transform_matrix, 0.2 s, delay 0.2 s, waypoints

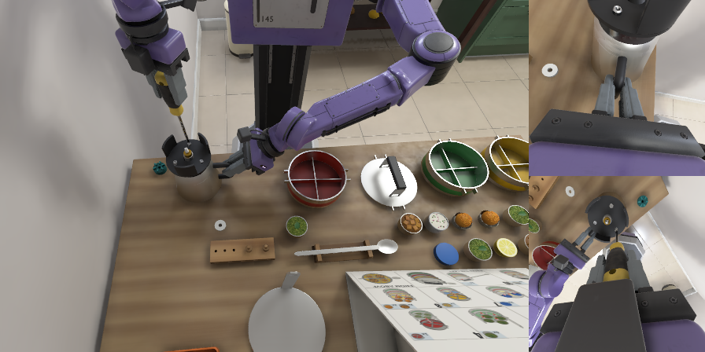R 496 -240 290, 0 0 -100, -41 -91 0, 33. L 522 -150 62, 10 -76 -64, -99 -13 0, 14. Base. Camera 895 -59 674, -50 0 -87, -2 100 1
right matrix: 0.912 -0.410 -0.003 0.496 -0.410 -0.912 -0.001 -0.240 -0.002 0.002 -1.000 0.290; gripper: 0.033
left matrix: 0.083 -0.991 0.102 0.522 -0.638 -0.132 -0.758 -0.150 0.765 -0.002 -0.644 0.062; gripper: 0.014
base: 0.000 0.000 0.000

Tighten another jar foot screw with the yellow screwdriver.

right matrix: 0.744 0.668 -0.001 0.497 0.668 -0.744 -0.001 -0.241 -0.002 0.000 -1.000 0.291; gripper: 0.023
left matrix: 0.086 -0.991 0.101 0.522 -0.637 -0.133 -0.759 -0.149 0.766 0.001 -0.643 0.062; gripper: 0.000
base: 0.000 0.000 -0.001
